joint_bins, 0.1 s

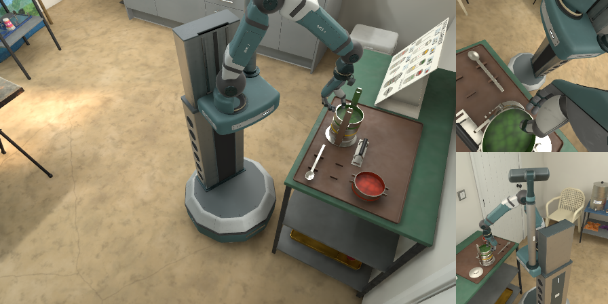R joints -57 15 116 55 -159, 312 339 964, 45 29 -85, -67 -51 -53, 23, tips 15 28 124, 21 66 126, 4 66 125. Torso joints 599. Base. Camera 844 -477 1841, -53 30 -79, 54 84 -4

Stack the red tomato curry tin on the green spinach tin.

129 129 115 138 145 61 128 128 128 128 128 128 128 128 128 128 128 128 128
